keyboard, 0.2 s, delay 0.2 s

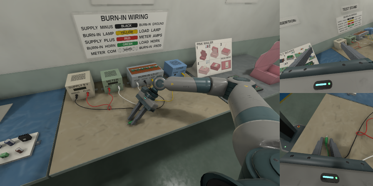R -45 522 378, -58 73 -36, -53 1 85, 29. L -626 215 83, 4 7 100, 99 11 -5, 128. Base. Head -22 40. Camera 542, 0 65 76, 100 0 0

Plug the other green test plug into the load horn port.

-
